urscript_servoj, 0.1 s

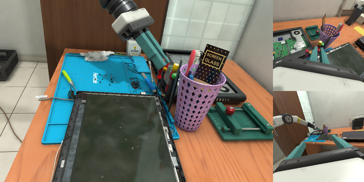R joints 18 40 1 123 87 77 14, 562 -24 256, 30 95 -7, 95 -30 1, 110. L joints 38 70 -19 42 72 35 -81, 803 683 121, 77 12 -63, 16 -99 0, 11. Camera 1041 243 343, -48 69 -54, 77 62 12
servoj([0.3189, 0.7047, 0.0123, 2.1501, 1.5116, 1.3477, 0.2357]) # right
rq_move(0) # right
servoj([0.6546, 1.2134, -0.3344, 0.7291, 1.2498, 0.6127, -1.4122]) # left
rq_move(230) # left

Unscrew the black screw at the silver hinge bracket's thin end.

servoj([0.6694, 1.2501, -0.3453, 0.6561, 1.2314, 0.6485, -1.3766]) # left
rq_move(255) # left
